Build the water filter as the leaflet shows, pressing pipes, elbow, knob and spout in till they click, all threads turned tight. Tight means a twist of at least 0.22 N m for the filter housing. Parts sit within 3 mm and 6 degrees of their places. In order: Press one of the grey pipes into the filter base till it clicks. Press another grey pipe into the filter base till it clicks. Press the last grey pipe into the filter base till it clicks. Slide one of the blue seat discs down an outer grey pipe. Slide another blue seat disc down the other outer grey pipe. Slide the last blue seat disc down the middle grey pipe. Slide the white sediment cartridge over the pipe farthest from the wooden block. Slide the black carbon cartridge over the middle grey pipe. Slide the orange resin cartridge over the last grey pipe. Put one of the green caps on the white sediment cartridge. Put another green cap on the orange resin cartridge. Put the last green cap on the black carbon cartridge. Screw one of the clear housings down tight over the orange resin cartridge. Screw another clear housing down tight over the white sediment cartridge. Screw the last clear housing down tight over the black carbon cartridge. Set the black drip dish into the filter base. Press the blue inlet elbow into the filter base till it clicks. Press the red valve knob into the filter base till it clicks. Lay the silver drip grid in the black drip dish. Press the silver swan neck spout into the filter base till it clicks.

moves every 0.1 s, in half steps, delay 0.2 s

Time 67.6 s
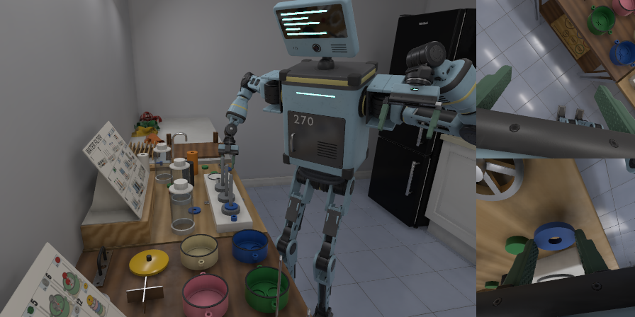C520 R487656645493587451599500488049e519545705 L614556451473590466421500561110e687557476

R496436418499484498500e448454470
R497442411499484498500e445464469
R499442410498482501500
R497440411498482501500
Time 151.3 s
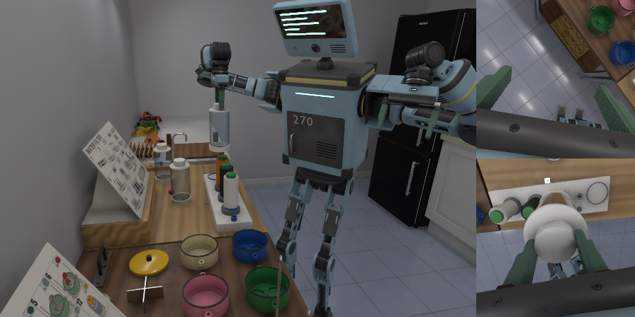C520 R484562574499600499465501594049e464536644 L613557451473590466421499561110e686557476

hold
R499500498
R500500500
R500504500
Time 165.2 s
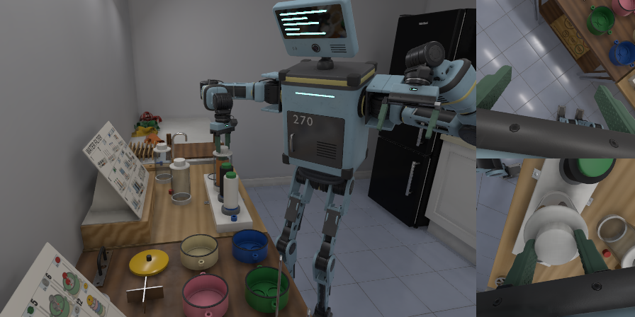C520 R485611575501600501430501429049e464554649 L613557451473590466421499561110e686557476

hold
hold
R498500501500468500511
R498500501500432500500
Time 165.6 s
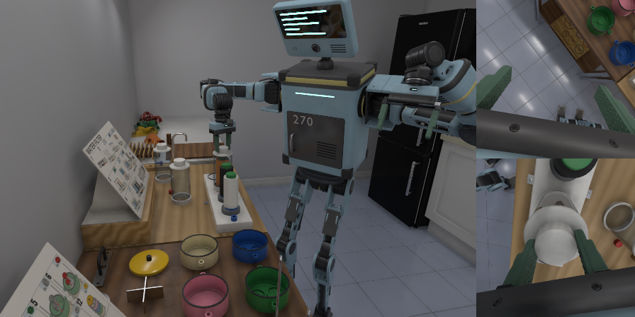C520 R485611575501600500421501439049e464553649 L613557451473590466421499561110e686557476

R500500500500410500500
R500500500500402500500
R500500500500398500500
R500500500500396500500e499494498
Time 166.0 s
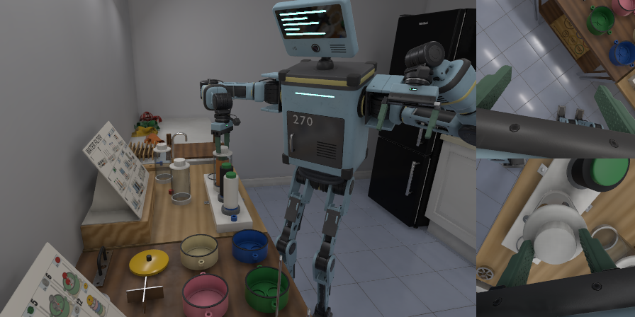C520 R485611575501600501469501405060e464553649 L613557451473590466421499561110e686557476

R500500500500396500500
R500500500500398500500
R500500500500398500500
R500500500500398500500
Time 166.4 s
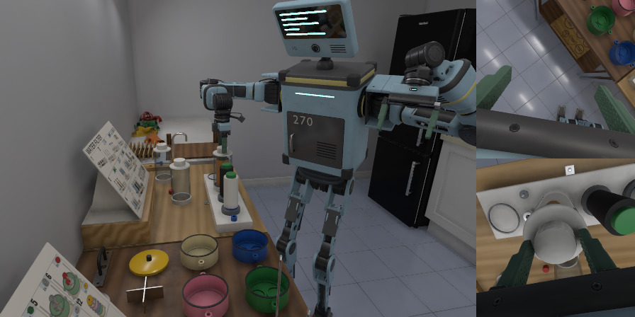C520 R485611575501600501544501410060e464553648 L613557451473590466421499561110e686557476

R500500500500398500500
R500500500500398500500e500494500
R500500500500398500500
R500498500500398500500
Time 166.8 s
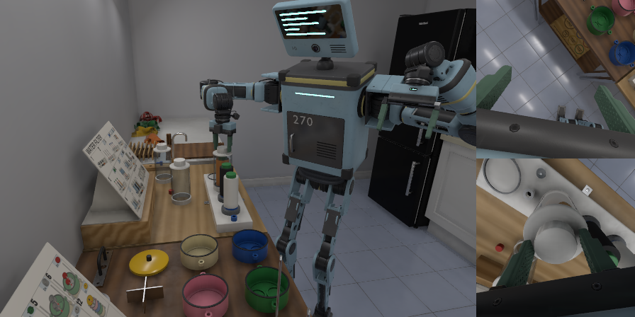C520 R485611575500600502594500466060e464553648 L613557451473590466421499561110e686557476

R500500500502396499500
R500500500500398500500
R499500498500398500500
R500500500500398500500e501494502
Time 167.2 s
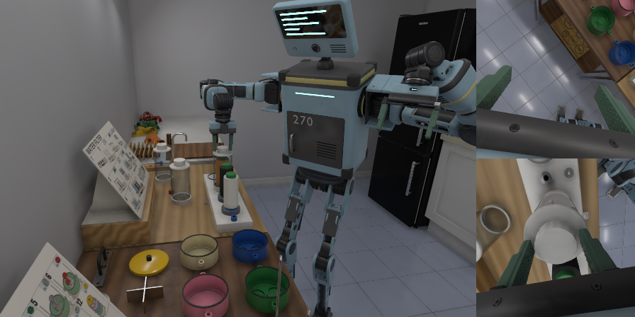C520 R485611575500600501591500541060e464553648 L613557451473590466421499561110e686557476

R500500500500396500500
R500500500500398500500
R500502500502398499500
R500500500500398500500
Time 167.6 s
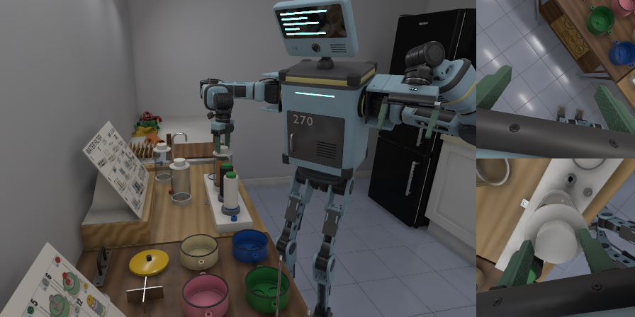C520 R485611575499600500546500589060e464552648 L613556451473590466421499561110e686557476

R500500500500398500500
R500500500500398500500e500494504
R500500500502396499500
R500498500500400500500
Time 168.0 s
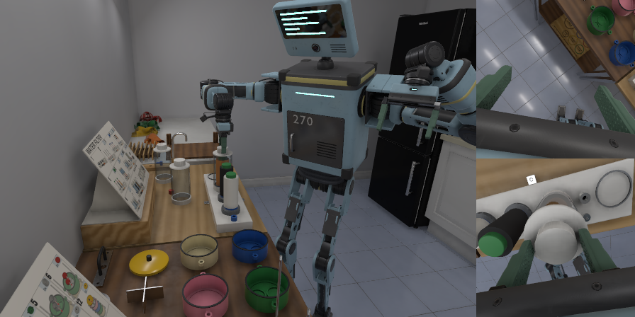C520 R485611575500600500462500593060e464553649 L613557451473590466421499561110e686557476

R500500500500408500500
R500500500500428500482
R500500500500486500500
R500500500500548500500
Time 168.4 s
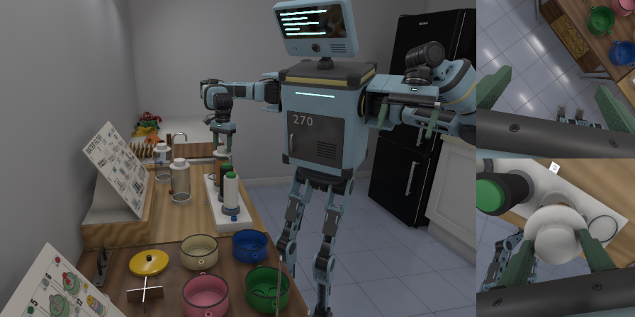C520 R485611575501600500413501550057e464553649 L613557451473590466421499561110e686557476

R500500500500584500500e499496498
R500502500500598500500
R500500500500602500500
R500500500500602500504
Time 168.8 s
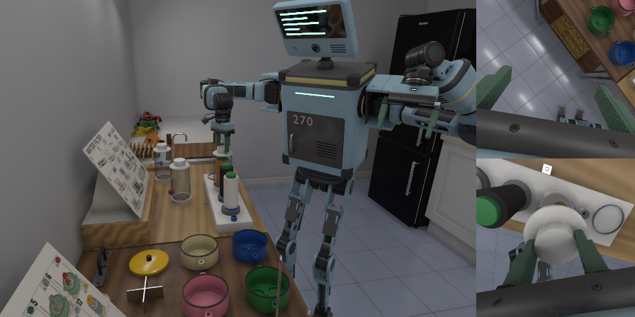C520 R485611575500600500449500586049e464553649 L613557451473590466421499561110e686557476

R500500500500602500500
R500500500500602500500e500494500
R499500498500604500500
R499500498500602500500
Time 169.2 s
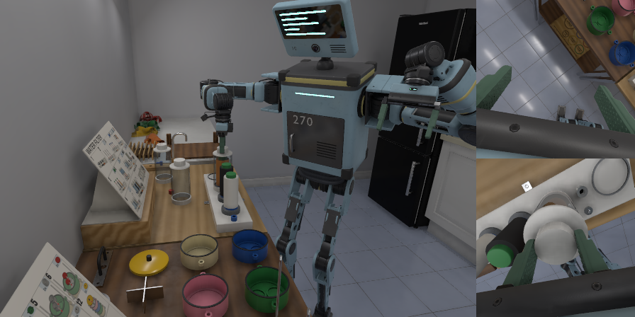C520 R485611575500600500513500599049e464553649 L613557451473590466421499561110e686557476

R499500498500602500500
R499500498500602500500
R499500498500604500500
R499500498500604500500e499496498
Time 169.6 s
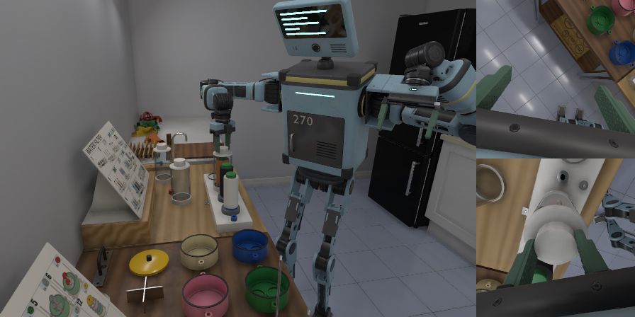C520 R485611575500600501584499555049e464553648 L613557451473590466421499561110e686557476

R499500498500604500500
R499500498500602500500
R499500498500602500500
R499500498500604500500
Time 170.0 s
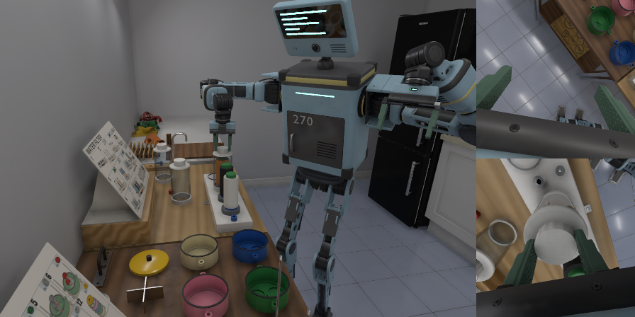C520 R485611575501600501600500490049e464553648 L613557451473590466421499561110e686557476

R499500498500604500500e500496500
R499500498501602502500
R499500498501602502500
R497500499501602502500
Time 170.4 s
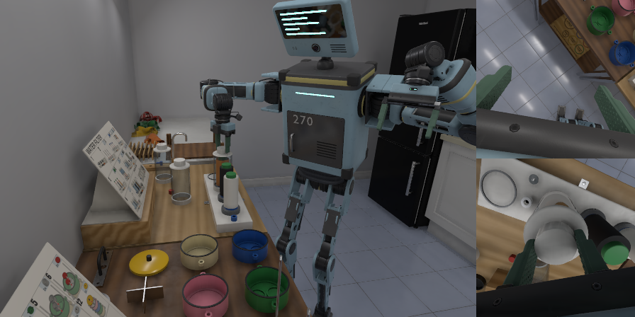C520 R485611575501600501564500423049e464553648 L613556451473590466421499561110e686557476

R497500499501602502500
R497500499501604502500e500496500
R497500499500602500500
R497500499500602500500
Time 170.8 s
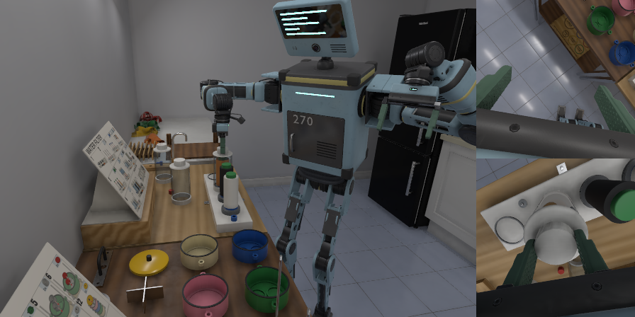C520 R485611575502600501484501401049e464553649 L613557451473590466421499561110e686557476

R497500499500594500500
R497500499500578500500
R498500501502548499500
hold
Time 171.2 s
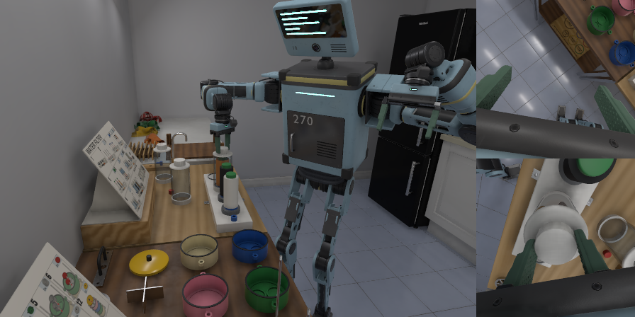C520 R485611575502600500425501434049e464554649 L613557451473590466421499561110e686557476

hold
hold
R498500501502466499511
R498500501502432499500e498494496
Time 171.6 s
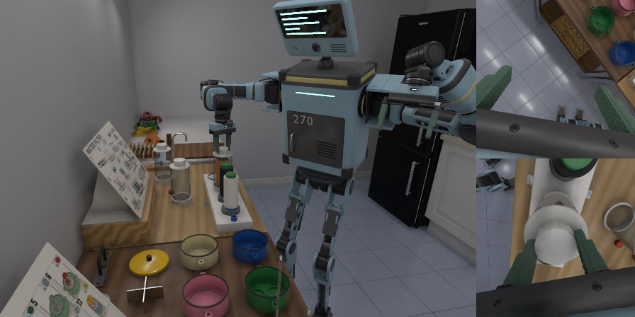C520 R485611575502600500420501440049e464554649 L613557451473590466421499561110e686557476

R498500501502410499500
R500500500500400500500
R502500499500394500500
R501500502500394500500
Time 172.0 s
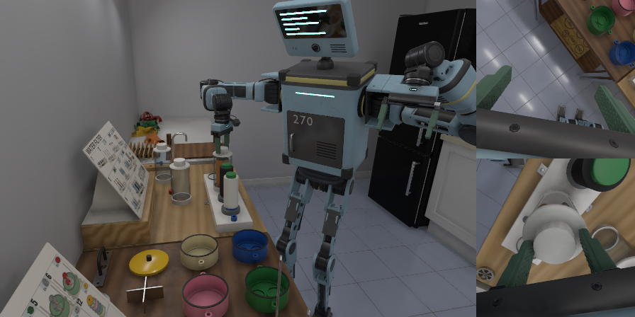C520 R485611575502600501469501405060e464553649 L613557451473590466421499561110e686557476

R500500500500396500500e499494498
R500500500500396500500
R500500500500396500500
R500500500500396500500
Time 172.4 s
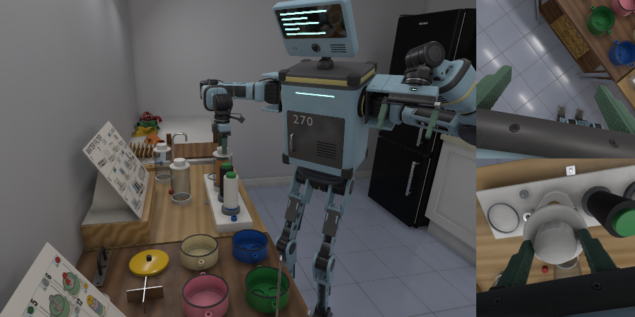C520 R485611575501600501546501411060e464553648 L613557451473590466421499561110e686557476

R500500500500396500500
R500500500500396500500
R500500500500396500500e500494500
R500500500500394500500
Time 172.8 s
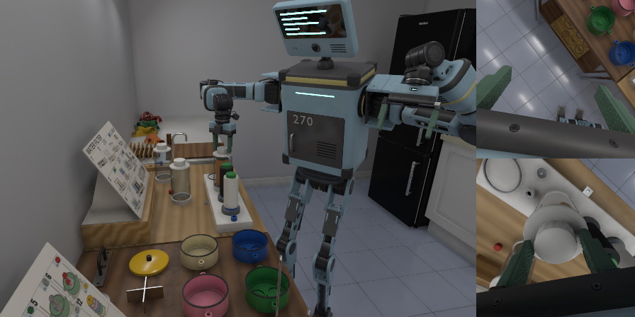C520 R485611575500600502591500460060e464553648 L613557451473590466421499561110e686557476

R500500500500396500500
R500500500500396500500
R499500498500396500500
R500500500500394500500
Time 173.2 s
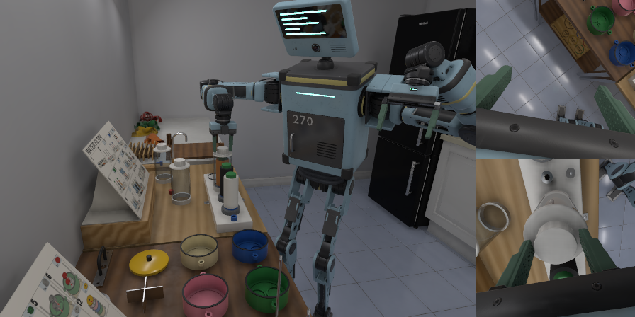C520 R485612575500600501593500536060e464553648 L613557451473590466421499561110e686557476

R500500500502396499500e499494503
R500500500502398499500
R500500500500396500500
R500500500500396500500
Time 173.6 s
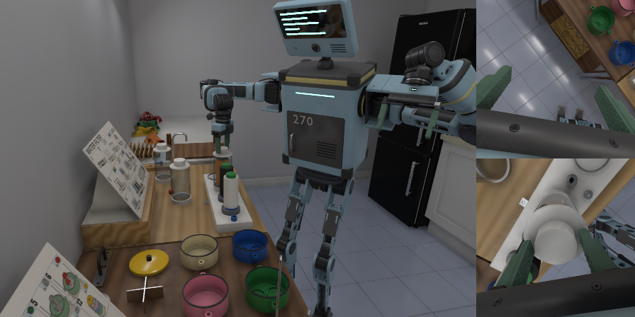C520 R485611575500600501541499591060e464553648 L613557451473590466421499561110e686557476

R500500500500396500500
R500500500500396500500e501494502
R500500500500396500500
R500498500500398500500
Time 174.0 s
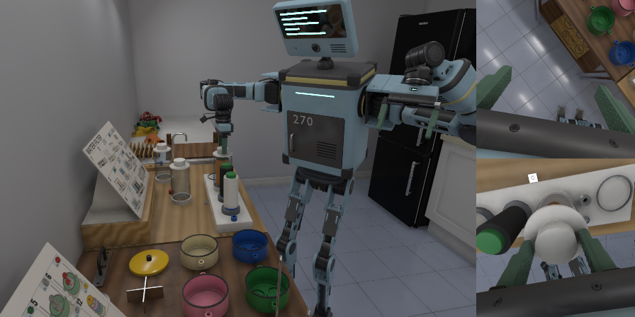C520 R485612575500600500456500590060e464553649 L613557451473590466421499561110e686557476

R500500500502406499500
R500500500502420499500
R500500500500450500500
hold
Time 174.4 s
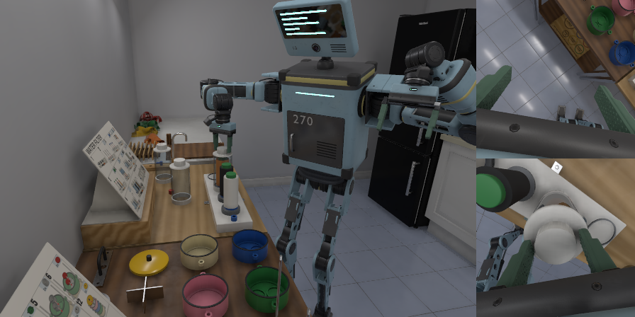C520 R485611575501600500409501541060e464553649 L613557451473590466421499561110e686557476

hold
hold
R500500500500534500482
R500502500500568500500
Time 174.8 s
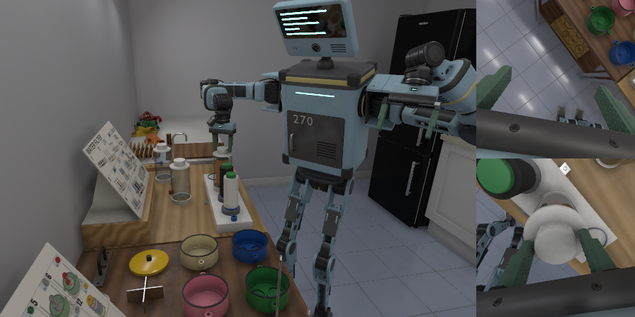C520 R485611575501600500406501534060e464553649 L613557451473590466421499561110e686557476

R500502500500590500500e499496498
R500502500500602500500
R500502500500608500500
R500502500500608500500
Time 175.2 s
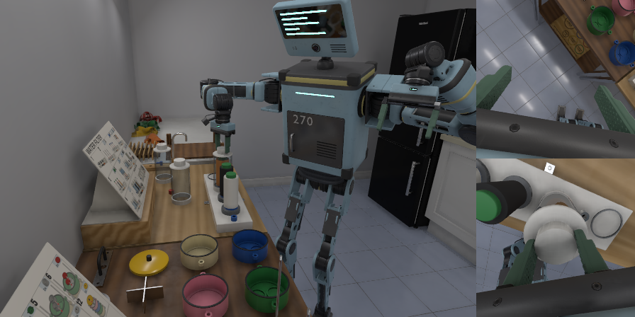C520 R485611575500600500443500582049e464553649 L613557451473590466421499561110e686557476

R500502500500608500504
R500502500500608500500e499496498
R499502498500608500500
R499502498500608500500
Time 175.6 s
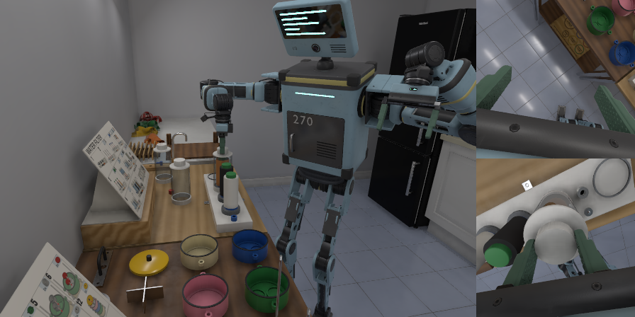C520 R485612575500600500510500599049e464553649 L613556451473590466421499561110e686557476

R499502498500608500500
R499502498500608500500
R499502498500608500500e499496498
R499502498500608500500
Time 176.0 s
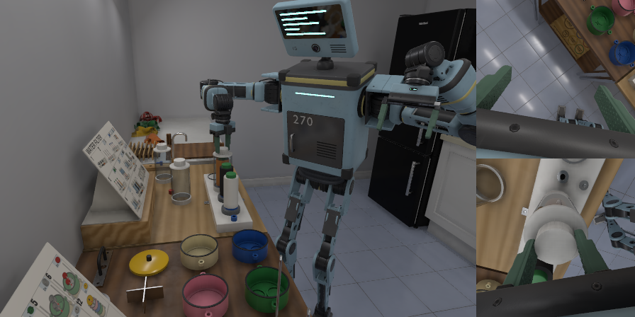C520 R485612575500600501579499562049e464553648 L613556451473590466421499561110e686557476

R499502498500608500500
R499502498501606502500
R499502498501596502500
R499502498501582502500
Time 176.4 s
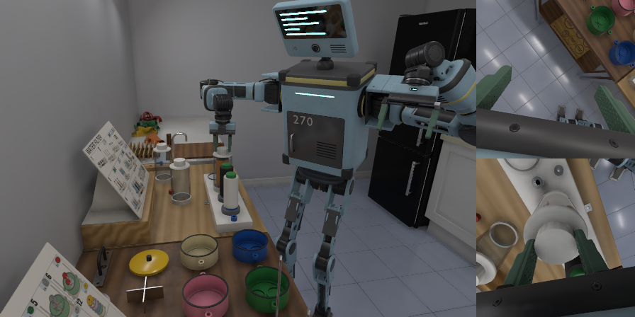C520 R485612575501600501599500486049e464553648 L613557451473590466421499561110e686557476

R499502498501568502500
R499502498501554502500e499494498
R499502498501546502500
R497502499501544502500
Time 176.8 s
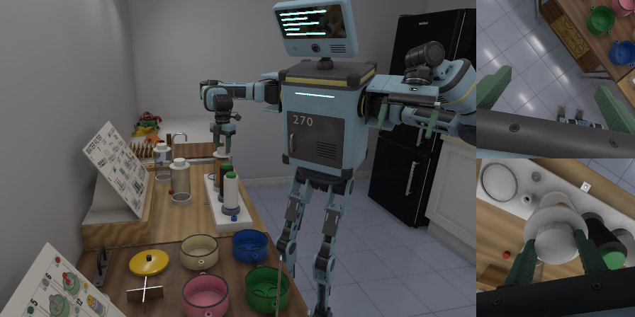C520 R485612575501600501572500431049e464553648 L613556451473590466421499561110e686557476

R497502499501544502500
R497502499501546502500
R497502499501546502500
R497502499500544500500
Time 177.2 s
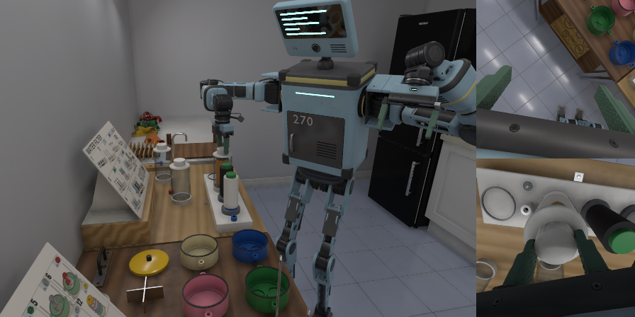C520 R485612575501600501545500411049e464553648 L613557451473590466421499561110e686557476

R497502499500546500500
R497502499500546500500
R497502499500544500500
R497502499500544500500
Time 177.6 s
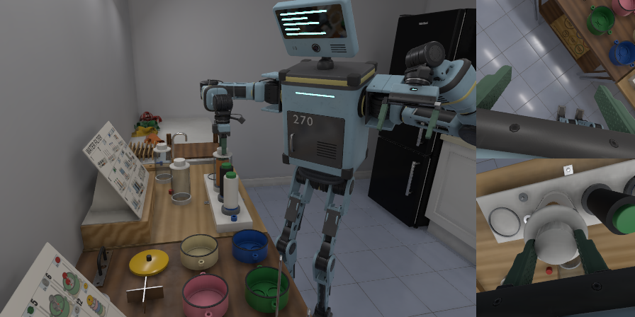C520 R485612575502600501517501401049e464554649 L613557451473590466421499561110e686557476

R497502499500534500500
R500500500500490500500
R500500500500480500500
hold
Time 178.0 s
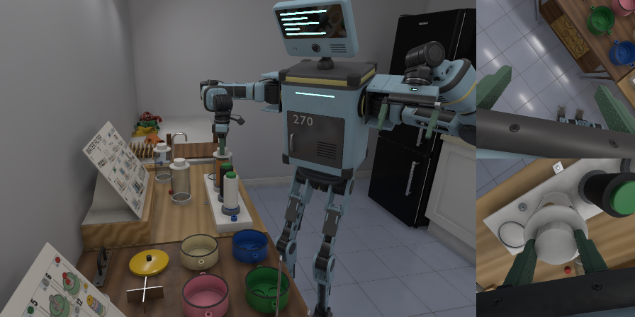C520 R485612575502600501497501400049e464554649 L613557451473590466421499561110e686557476

hold
hold
R500500500500514500500
R500500500500526500500
R500500500500522500500
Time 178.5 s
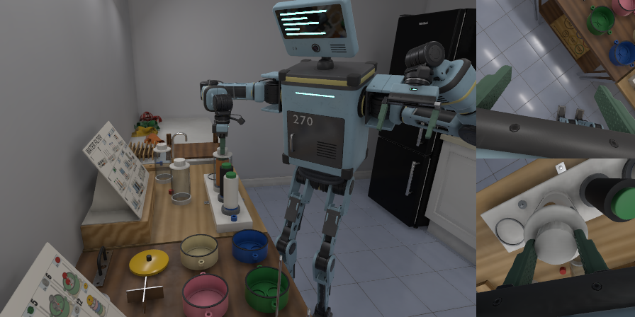C520 R485612575502600501497501400049e464554649 L613556451473590466421499561110e686557476

hold
hold
R500500500500504500521
hold
